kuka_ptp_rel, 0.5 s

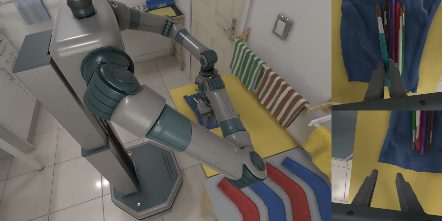R joints 49 31 -80 118 53 -95 -10, 439 -106 841, 0 -1 -100, 100 4 0, 41. L joints 58 29 -87 105 59 -85 6, 512 101 829, 0 0 -100, -94 -34 0, 10. Torso joints 827. Base. Camera 132 -585 1641, 12 63 -77, 95 -30 -9

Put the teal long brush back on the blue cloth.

R: PTP_REL {A1 0.01, A2 0.02, A3 0.03, A4 -0.01, A5 0.09, A6 0.00, A7 -0.03}
R: GRIP(44.0)
L: PTP_REL {A1 -0.17, A2 -2.04, A3 -0.97, A4 0.24, A5 -0.64, A6 -0.25, A7 -1.84}
L: GRIP(7.9)
